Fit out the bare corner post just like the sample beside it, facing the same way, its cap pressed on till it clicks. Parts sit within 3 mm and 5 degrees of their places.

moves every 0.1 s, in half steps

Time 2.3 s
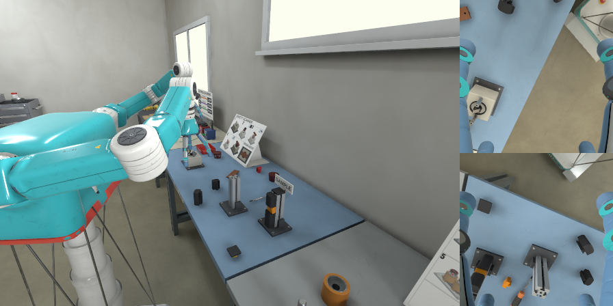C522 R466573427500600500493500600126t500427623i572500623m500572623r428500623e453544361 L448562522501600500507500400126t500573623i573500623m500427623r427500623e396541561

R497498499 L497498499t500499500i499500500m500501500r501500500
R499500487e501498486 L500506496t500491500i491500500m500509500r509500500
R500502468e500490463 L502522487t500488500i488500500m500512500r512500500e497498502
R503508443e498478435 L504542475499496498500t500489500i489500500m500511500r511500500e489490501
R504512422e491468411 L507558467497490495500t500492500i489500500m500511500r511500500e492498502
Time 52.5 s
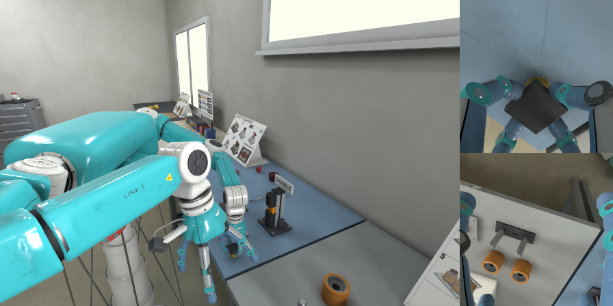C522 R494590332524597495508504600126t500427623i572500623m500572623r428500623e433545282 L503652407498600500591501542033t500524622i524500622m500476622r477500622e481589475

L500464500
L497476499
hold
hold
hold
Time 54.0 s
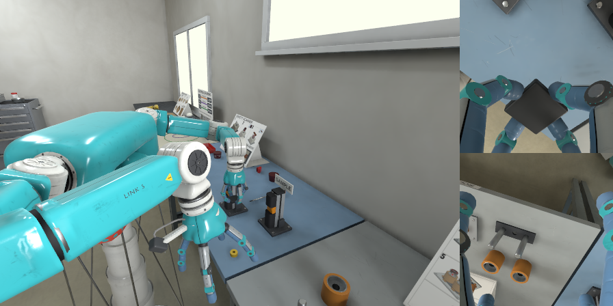C522 R494590333524597495508504600126t500427623i572500623m500572623r428500623e433545282 L504622442499600500590501543033t500523622i524500622m500476622r477500622e485575509

L501456596502500499500
L502460598
L501464600
L501468600
L501478589
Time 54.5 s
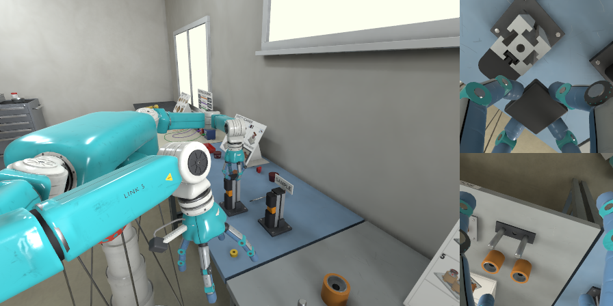C522 R494590333524597495508504600126t500427623i572500623m500572623r428500623e433545282 L505613469500600500590500543033t500523622i524500622m500476622r477500622e476568533

L501490575
L500502553
L499510531
L501510513
L500506504i471501483r528501484
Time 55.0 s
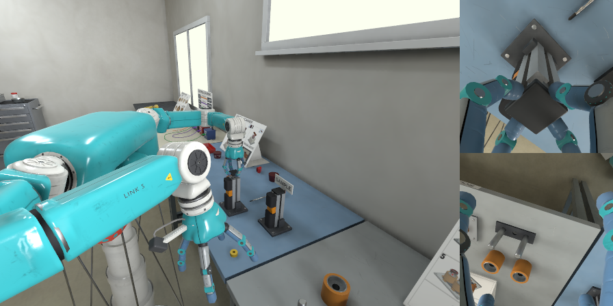C522 R494590333524597495508504600126t500427623i572500623m500572623r428500623e433545282 L506615479499600500590500543033t500523622i524500622m500476622r477500622e469567542

hold
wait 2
L499498498i471501483r528501484
L500502496i471501483r528501484
L499504498i471501483r528501484
L497504499i471501483r528501484
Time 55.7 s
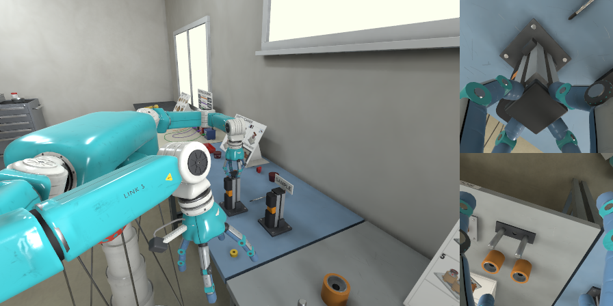C522 R494590333524597495508504600126t500427623i572500623m500572623r428500623e433545282 L506616479499600500590500543033t500523622i524500622m500476622r477500622e469568542

L498504501i471501483r528501484
L497504499i471501483r528501484
L499502498i471501483r528501484
L500500500i471502483r528502484
L498500501i471502483r528502484
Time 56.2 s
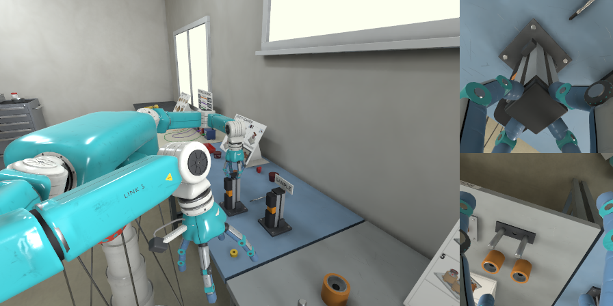C522 R494590333524597495508504600126t500427623i572500623m500572623r428500623e433545282 L506618479499600500590500543033t500523622i524500622m500476622r477500622e469569542

Li471502483r528502484
Li471502483r528502484
Li471502483r528502484
Li471502483r528502484
L498500501i471502483r528502484
L498506501i471502483r528502484
L498512501i471502483r528502484
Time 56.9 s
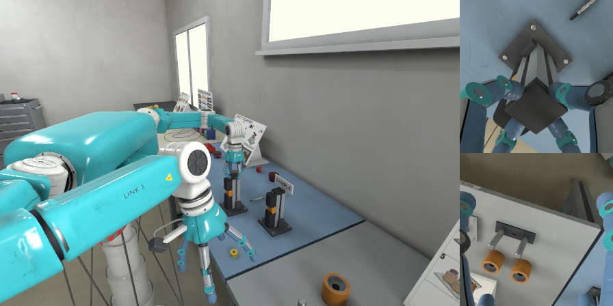C522 R494590332524597495508504600126t500427623i572500623m500572623r428500623e433545282 L506619479499600500590500543033t500523622i524500622m500476622r477500622e469569542

L498514501i471502484m500528485r528502485
L498518501i471502483r528502484
L498522501i471502484m500527486r528502485
L498520501m500528485r528500484
L498516501
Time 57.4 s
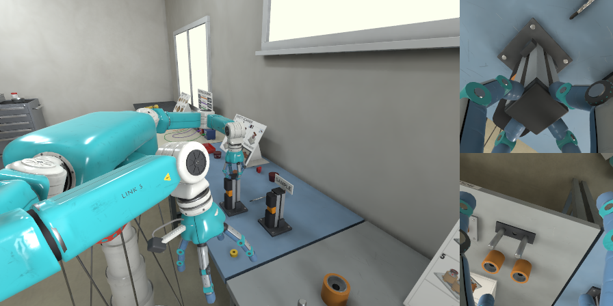C522 R493590332524597495508504600126t500427623i572500623m500572623r428500623e433545282 L506619479500600500590500543033t500524622i524500622m500477621r477500622e469569542

L498508501
L498500501
L498496501
L498494501
hold
L498494501
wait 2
L498492501
hold
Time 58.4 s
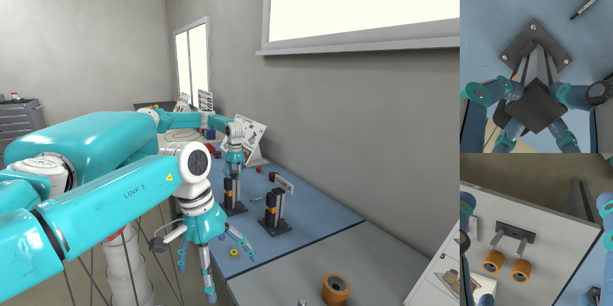C522 R494590332524597495508504600126t500427623i572500623m500572623r428500623e433545282 L506619479499600500590501543034t500524622i524500622m500476622r477500622e469569542

hold
L498494501
L498496501t500485493i477500489m500523489r522500489
Lt500495498i492500497m500508497r508500497
Lt500501500i501500500m500499500r499500500
Lt500502500i502500500m500498500r498500500
Lt500503500i503500500m500497500r497500500
Lt500504500i503500500m500496500r497500500
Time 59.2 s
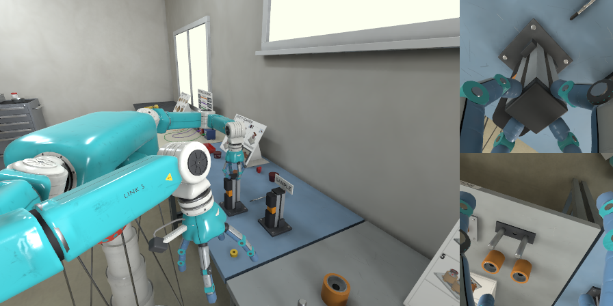C522 R494590332524597495508504600126t500427623i572500623m500572623r428500623e433545282 L506619479499600500590500543038t500526622i526500623m500474622r474500623e469569542

Lt500509500i509500500m500490500r490500500
Li509500500m500489501
Lt500506500
Lt500503500m500494501
L497494499t500505501i505500500m500491501r495500500
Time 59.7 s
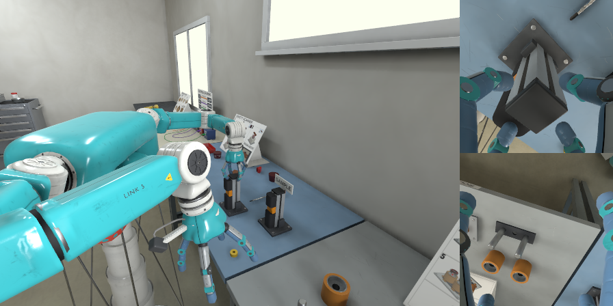C522 R494590333524597495508504600126t500427623i572500623m500572623r428500623e433545282 L506619479499600500590500543058t500536622i536500623m500464622r464500623e469569542

L497478499t500508501i508500501m500487501r492500501
L495458498m500491501
L485438494i505500500m500497500
L475424489m500502500r498500500
L465424483
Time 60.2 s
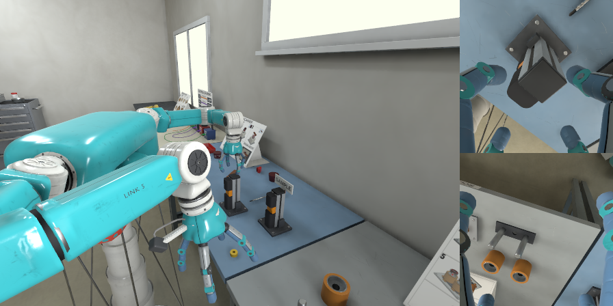C522 R494590333524597494508504600126t500427623i572500623m500572623r428500623e433545282 L503606477500600500590500543075t500543623i543500623m500455623r457500624e470563542

L457432480
L461448483e503460498
L470466487e501466497
L484482493e500484500
hold
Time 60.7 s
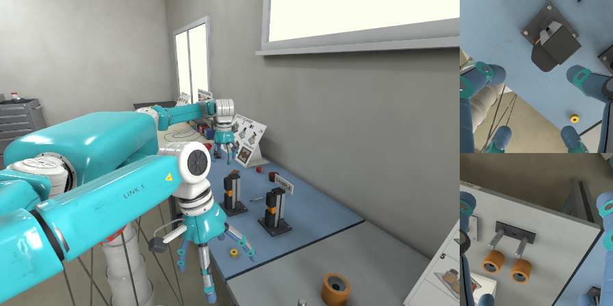C522 R494590332524597495508504600126t500427623i572500623m500572623r428500623e433545282 L494595473500600500590500543074t500544623i544500623m500456624r456500623e471555541

hold
hold
hold
hold
hold
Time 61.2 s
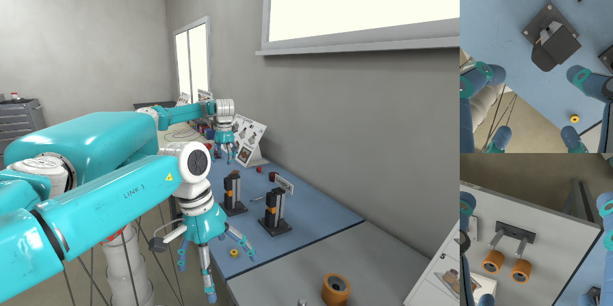C522 R494590333524597495508504600126t500427623i572500623m500572623r428500623e433545282 L494595473499600500590500543074t500544623i544500623m500456624r456500623e471555541

hold
hold
hold
hold
hold
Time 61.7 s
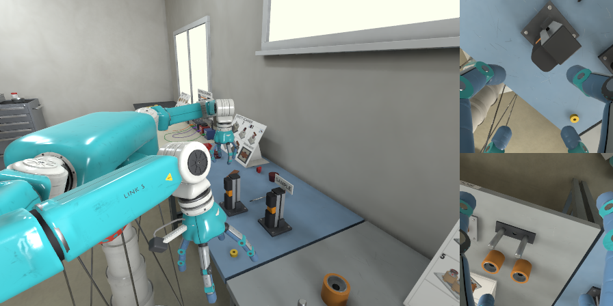C522 R494590333524597495508504600126t500427623i572500623m500572623r428500623e433545282 L494595473499600500590500543074t500544623i544500623m500456624r456500623e471555541

done
